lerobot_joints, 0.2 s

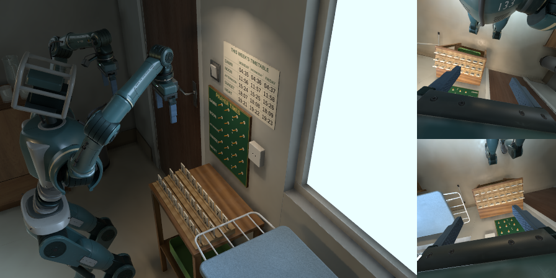R joints -15 145 44 72 -39 114 -154, 381 -295 1288, 1 2 -100, 2 100 2, 110. L joints 158 18 -104 86 -27 104 -112, 285 47 1265, 0 0 -100, 0 100 0, 110. Torso joints 330. Camera -59 -1370 1930, 41 73 -55, 86 -50 -2
{"right_j1.pos": -15.2, "right_j2.pos": 145.1, "right_j3.pos": 43.9, "right_j4.pos": 72.3, "right_j5.pos": -38.8, "right_j6.pos": 114.4, "right_j7.pos": -154.3, "right_grip.pos": 100, "left_j1.pos": 157.7, "left_j2.pos": 18.4, "left_j3.pos": -104.1, "left_j4.pos": 86.1, "left_j5.pos": -26.9, "left_j6.pos": 104.4, "left_j7.pos": -112.1, "left_grip.pos": 100, "t1.pos": 329.9}

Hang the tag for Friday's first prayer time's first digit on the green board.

{"right_j1.pos": -14.7, "right_j2.pos": 143.4, "right_j3.pos": 43.2, "right_j4.pos": 73.7, "right_j5.pos": -37.5, "right_j6.pos": 112.0, "right_j7.pos": -150.2, "right_grip.pos": 100, "left_j1.pos": 157.8, "left_j2.pos": 18.3, "left_j3.pos": -104.1, "left_j4.pos": 86.0, "left_j5.pos": -26.9, "left_j6.pos": 104.4, "left_j7.pos": -112.1, "left_grip.pos": 100, "t1.pos": 329.9}
